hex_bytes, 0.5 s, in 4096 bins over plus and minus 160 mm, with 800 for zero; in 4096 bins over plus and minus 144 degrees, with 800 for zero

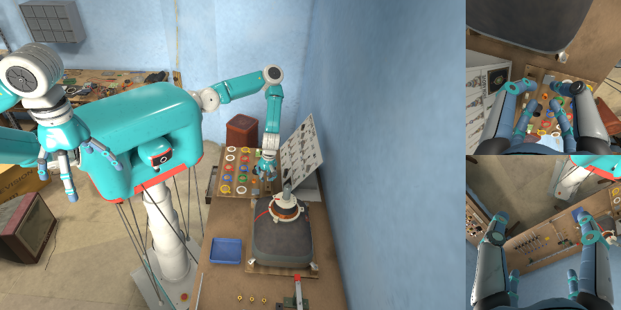R -314 388 428, 1 100 0, 98 -1 18, 126, tips 0 -73 123, 72 0 123, 0 72 123, -72 0 123. L 140 910 951, -4 100 6, -55 2 -83, 32, tips 0 23 123, 22 0 123, 0 -23 123, -23 0 123. Base. Camera 1806, -1 63 77, 100 1 0

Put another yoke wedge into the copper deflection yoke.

8008008008008008000008008008008008008008008008008008008005F52F2BBB7D77F38BAC04800800800800800800800800800800800800800800800
